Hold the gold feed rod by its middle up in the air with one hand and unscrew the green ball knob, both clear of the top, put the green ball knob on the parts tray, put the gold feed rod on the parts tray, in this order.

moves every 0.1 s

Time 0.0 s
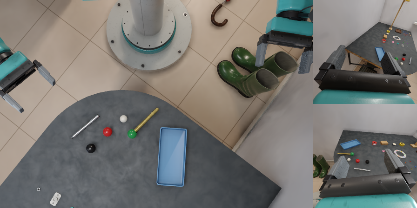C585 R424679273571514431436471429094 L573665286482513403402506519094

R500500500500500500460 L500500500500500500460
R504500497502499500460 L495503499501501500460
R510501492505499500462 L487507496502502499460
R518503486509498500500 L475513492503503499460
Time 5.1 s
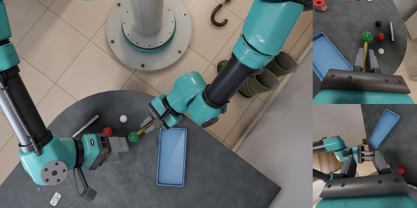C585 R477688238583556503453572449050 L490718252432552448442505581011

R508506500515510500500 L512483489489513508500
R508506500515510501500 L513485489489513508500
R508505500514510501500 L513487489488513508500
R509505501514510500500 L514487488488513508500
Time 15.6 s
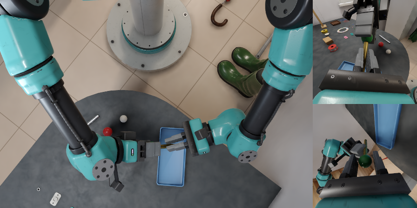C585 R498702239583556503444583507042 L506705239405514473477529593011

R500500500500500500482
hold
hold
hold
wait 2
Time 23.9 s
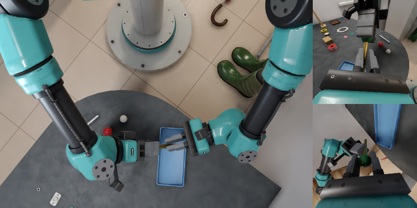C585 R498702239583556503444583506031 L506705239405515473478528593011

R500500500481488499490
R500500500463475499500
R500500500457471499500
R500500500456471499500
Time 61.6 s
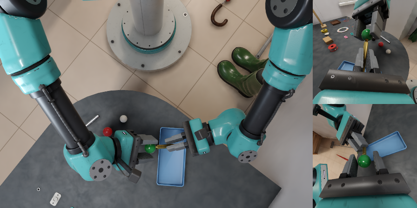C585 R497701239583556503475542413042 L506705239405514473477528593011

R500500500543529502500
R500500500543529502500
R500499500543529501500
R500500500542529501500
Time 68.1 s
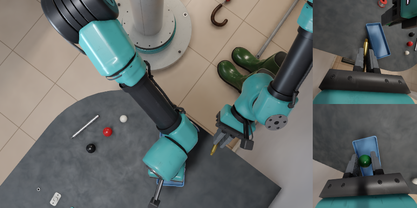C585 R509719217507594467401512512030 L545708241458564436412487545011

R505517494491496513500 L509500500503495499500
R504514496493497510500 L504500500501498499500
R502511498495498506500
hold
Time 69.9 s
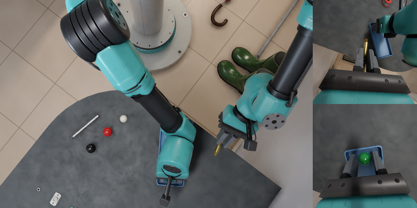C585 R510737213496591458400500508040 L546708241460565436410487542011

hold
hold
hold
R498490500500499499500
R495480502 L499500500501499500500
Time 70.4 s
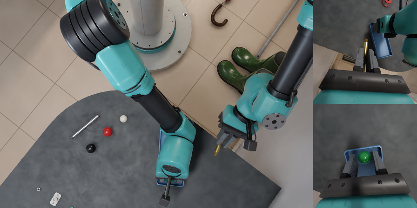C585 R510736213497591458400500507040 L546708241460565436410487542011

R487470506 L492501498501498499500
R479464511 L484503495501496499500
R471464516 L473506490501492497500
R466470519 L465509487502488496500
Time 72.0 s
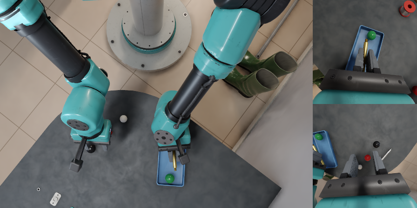C585 R457705241498591458400501507040 L512725229506569428400500492011

hold
hold
L502508498
R500500500 L503516497
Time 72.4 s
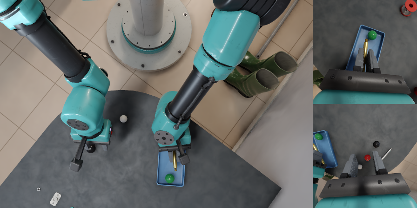C585 R457704241498591458400501507040 L513727228506570428400500492011

L503520498
L501518499
L500513500
L500506500500500500513
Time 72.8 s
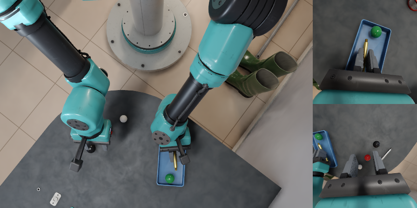C585 R457704241498591458400501507040 L513734228506569428400500492012

hold
hold
hold
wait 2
L501492501501499500500
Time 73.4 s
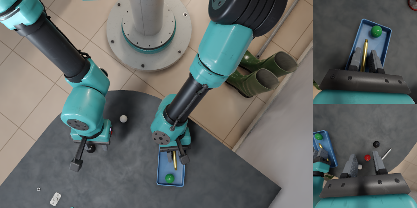C585 R457704241498591458400501507040 L513734228506570429400500492024

L502482503501499501536
L506468509
L512460515
L518460522
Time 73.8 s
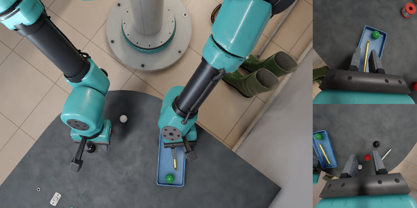C585 R457705241498591458400501507040 L517719233506570429400500491024

L523465529
L526472533
L529477536
L529483536
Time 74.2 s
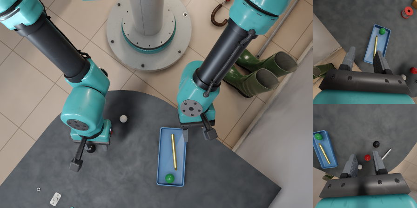C585 R457704241498591458400501507040 L529707248506570429400499491053

L527487534
L521492525
L514496516
L506499507
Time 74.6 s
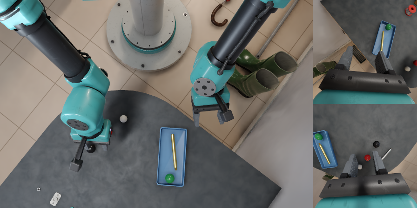C585 R457704241498591458400501507040 L537704257506570429400499491060

L502500503
hold
hold
hold
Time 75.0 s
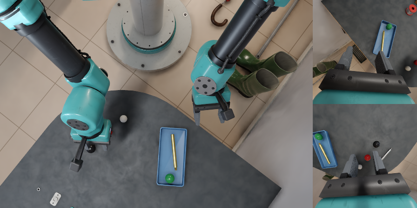C585 R457704241498591458400501507040 L537704258506570429400499491060

hold
hold
hold
hold
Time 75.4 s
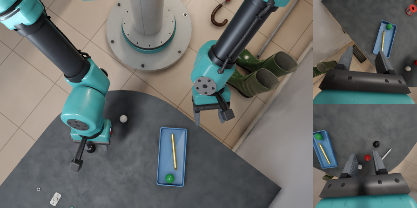C585 R457704241498591458400501507040 L537704258506570429400499491060

hold
hold
hold
hold
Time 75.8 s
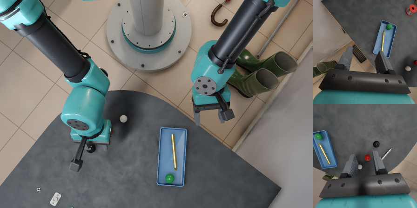C585 R457704241498591458400501507040 L537704258506570429400499491060

done
